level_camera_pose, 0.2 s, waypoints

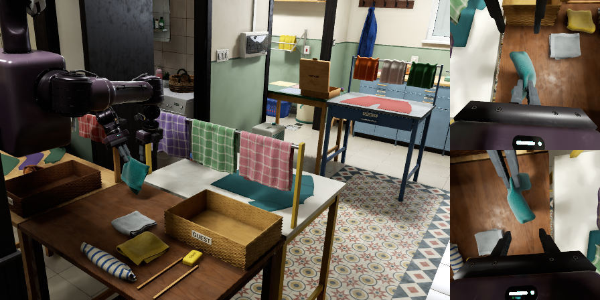R -306 619 1596, -10 99 8, 61 0 80, 59. L -409 655 1651, 50 82 -29, -61 9 -79, 9. Base. Camera 839, 1 34 94, 100 -3 0
R423655649490599508561500580059 L398664663550582471439509421009 B500500500

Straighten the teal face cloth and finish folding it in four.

R423654649 L398664663555581477440518422007
